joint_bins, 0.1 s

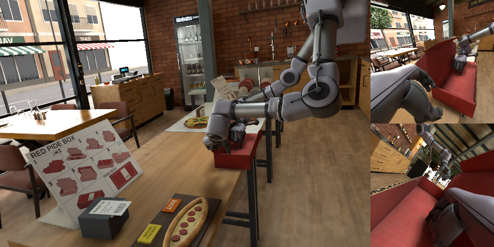R joints 24 -7 42 59 -79 -110, 430 5 813, -4 46 -89, -6 89 46, 0, tips 21 44 80, 21 49 125, 5 43 74, -11 40 66, -27 37 60. L joints -10 37 98 88 -60 -34, 384 303 928, -13 -51 -85, -85 50 -17, 45, tips 15 -17 124, 23 -77 125, 5 -77 125, -11 -40 66, -27 -38 59. Torso joints 616. Base. Camera -37 1245 1339, 51 -81 -27, -86 -50 -11

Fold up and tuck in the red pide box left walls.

128 128 128 128 128 128 0 128 128 128 127 127 127 128 128 128 128 128 128 128 128 128 126 130 127 132 137 134 119 128 128 128 128 128 128 128 128 128 128 128 128 128 128 128 128 128 128 128
